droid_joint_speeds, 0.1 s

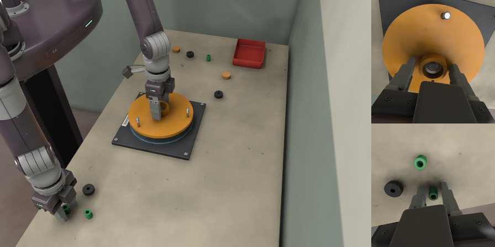R joints 39 43 42 85 -1 10 -39, 333 -409 14, -1 0 -100, 2 -100 0, 34. L joints -30 43 33 76 0 28 36, 434 -30 79, 0 0 -100, 11 -99 0, 72. Torso joints 832. Base. Camera 757 -650 737, -25 64 -73, 93 36 0

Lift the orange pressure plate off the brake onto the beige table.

[0.00, 0.01, 0.00, -0.01, 0.00, 0.01, 0.00, 0.64, 0.00, 0.04, 0.00, -0.03, 0.00, 0.00, -0.01, 0.24, 0.000, 0.000, 0.000, 0.00]
